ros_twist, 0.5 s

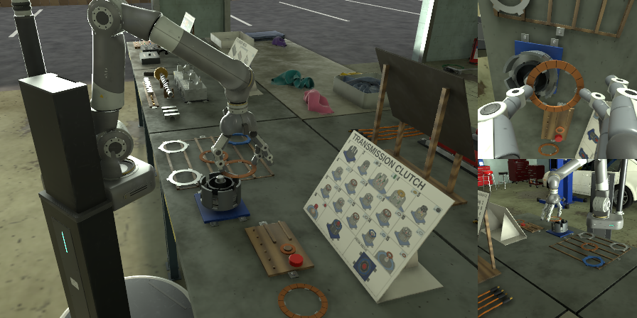R 286 -349 1004, 2 -1 -100, 88 -48 3, 89, tips 0 -59 176, 30 97 176, 0 53 178, -30 95 176. Base. Camera -611 -1086 1601, 69 57 -45, 64 -77 0

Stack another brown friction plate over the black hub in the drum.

twist: {linear: {x: -0.088, y: 0.056, z: -0.051}, angular: {x: 0.00, y: 0.01, z: -0.16}}
gripper: {position: 0.074}
thumb: {thumb_x: 0.000, thumb_y: 0.000, thumb_z: 0.000}
index: {index_x: 0.000, index_y: 0.000, index_z: 0.000}
middle: {middle_x: 0.000, middle_y: 0.000, middle_z: 0.000}
ring: {ring_x: 0.000, ring_y: 0.000, ring_z: 0.000}
cmd_vel: {linear: {x: 0.000, y: 0.000}, angular: {z: 0.000}}
